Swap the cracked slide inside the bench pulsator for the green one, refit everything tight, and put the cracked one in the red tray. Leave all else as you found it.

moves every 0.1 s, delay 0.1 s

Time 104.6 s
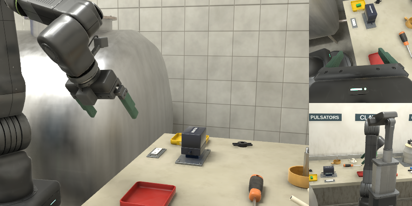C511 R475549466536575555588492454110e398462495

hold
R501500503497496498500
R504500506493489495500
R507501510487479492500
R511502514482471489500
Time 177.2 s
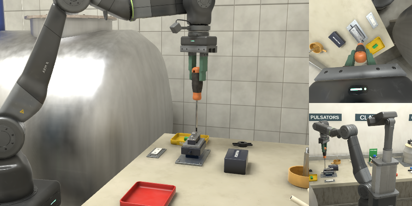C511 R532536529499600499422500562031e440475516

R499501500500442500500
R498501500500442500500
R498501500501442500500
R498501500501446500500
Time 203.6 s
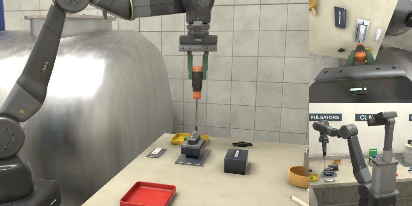C511 R531535529500600499400500492031e440474516

R498501500500441500500
R499501499500441500500
R499501499500440500500
R499501499500440500500
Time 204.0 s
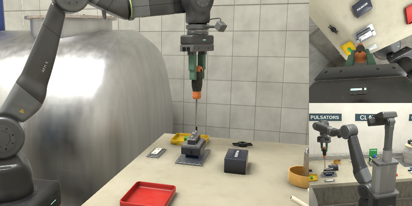C511 R531535529500600499441500419031e439474516

R499501500500442500500
R499501500500459500500
R499501501501481500500
hold
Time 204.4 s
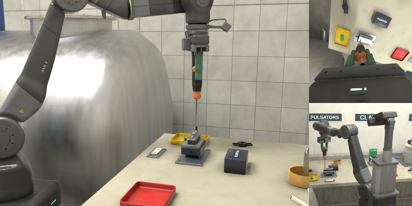C511 R531535529501600499515499401031e439474516

hold
R500494495501503498500
R503489487500509497500
R507488468498520496500
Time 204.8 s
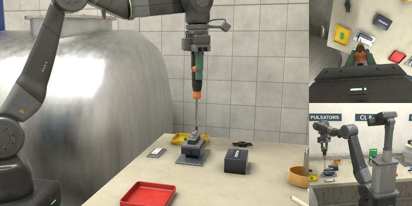C511 R532534528502600500515500401031e438473514

R511493450495531497500
R512502440493537498500
R513511439492538499500
R513515439492538499500
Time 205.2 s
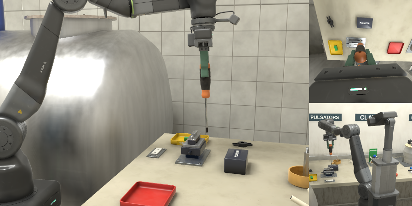C511 R537533506504599491469492405031e443475509

R512516438492538498500
R511517438491538497500
R512516439491537496500
R513517440490537495500
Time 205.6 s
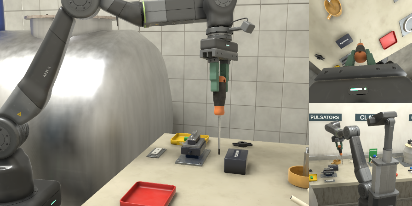C511 R542540483498598480427485433031e451479504

R512517440490537494500
R512517440490536493500
R512516440490535492500
R511515443490533491500
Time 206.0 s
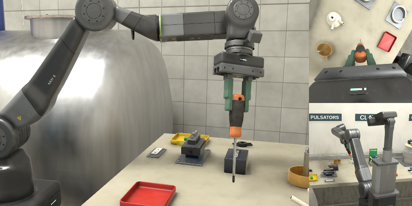C511 R548547457492595469402486484031e463488496

R510515449490529491500
R507518468493519494500
R505522489496509497500
R506523512498503499500
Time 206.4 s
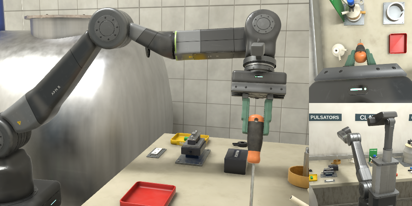C511 R553556436488591461404499528031e473499487

R508524527
R510532534
R509536531
R507536527
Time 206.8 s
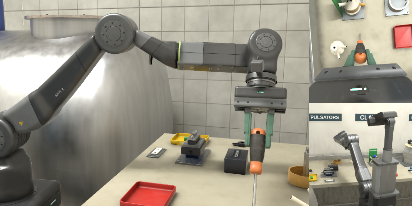C511 R557567446487590458404500529032e476503493

R506537526
R505539522
R504538517
R502532512
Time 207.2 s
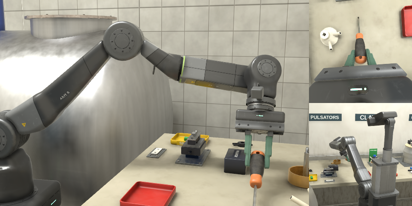C511 R559580455487590458404500529032e479506497

R501526508
R500519506
R500515504
R499508502
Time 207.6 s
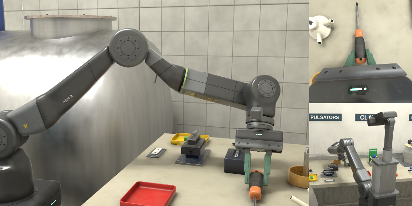C511 R560592458487590458404499529031e482510499

R499503501
R499502501503500499500
hold
R499499500500500500500
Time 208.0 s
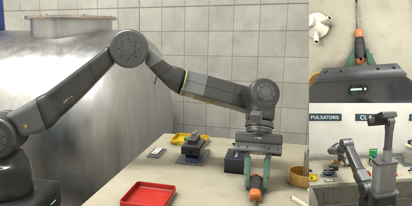C511 R560593459487590458404500529031e482510499

hold
hold
hold
R499499500500500500500
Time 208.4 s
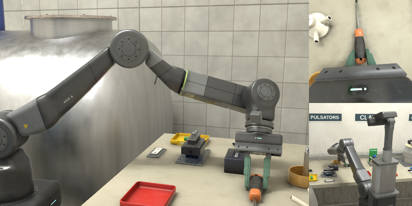C511 R560593459487590458404500529031e482510499

hold
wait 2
R499499500500500500524
hold
hold
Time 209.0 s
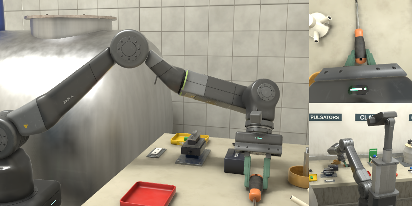C511 R560593459487590457404500529037e482510499

hold
hold
hold
hold
